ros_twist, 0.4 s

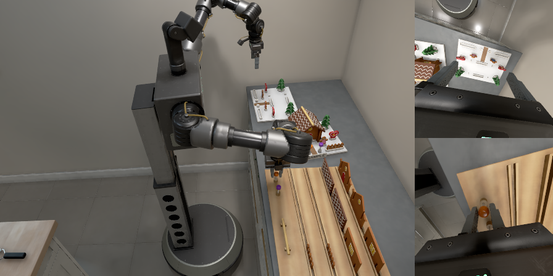R 436 -159 62, 0 -1 -100, 100 -10 1, 27. L 440 455 333, 0 0 -100, 0 100 0, 110. Base. Camera 161 -1087 1189, -2 74 -67, 99 -6 -10

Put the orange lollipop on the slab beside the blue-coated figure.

right_twist: {linear: {x: 0.000, y: 0.000, z: 0.017}, angular: {x: 0.00, y: 0.00, z: 0.00}}
right_gripper: {position: 0.000}
left_twist: {linear: {x: 0.000, y: 0.000, z: 0.000}, angular: {x: 0.00, y: 0.00, z: 0.00}}
left_gripper: {position: 0.110}
cmd_vel: {linear: {x: 0.000, y: 0.000}, angular: {z: 0.000}}
